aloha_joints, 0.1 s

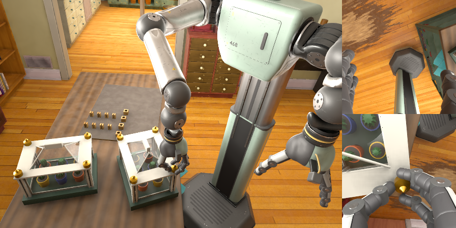R joints 90 0 -110 75 -70 8 10, 514 52 166, -6 3 -100, -91 40 7, 19, tips 0 -14 144, 23 6 143, 0 23 148, -23 6 143. L joints 145 60 -140 116 -80 21 -110, 449 384 376, -1 0 -100, 40 -92 0, 126, tips 0 76 145, 23 -74 147, 0 -74 147, -23 -74 147. Torso joints 925. Base. Camera 931 440 847, -56 -56 -61, -74 67 6
[2.525, 1.052, -2.450, 2.027, -1.389, 0.375, -1.917, 1.00, 0.000, 0.076, 0.145, 0.023, -0.074, 0.147, 0.000, -0.074, 0.147, -0.023, -0.074, 0.147, 1.566, -0.007, -1.915, 1.309, -1.223, 0.148, 0.173, 0.15, 0.000, -0.014, 0.144, 0.023, 0.006, 0.143, 0.000, 0.023, 0.148, -0.023, 0.006, 0.143, 0.925, 0.000, 0.000, 0.000]

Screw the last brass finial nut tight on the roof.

[2.528, 1.053, -2.449, 2.028, -1.391, 0.377, -1.916, 1.00, 0.000, 0.076, 0.145, 0.023, -0.074, 0.147, 0.000, -0.074, 0.147, -0.023, -0.074, 0.147, 1.545, 0.020, -1.876, 1.332, -1.240, 0.108, 0.419, 0.03, 0.000, -0.001, 0.139, 0.023, 0.006, 0.143, 0.000, -0.001, 0.140, -0.023, 0.006, 0.143, 0.925, 0.000, 0.000, 0.000]
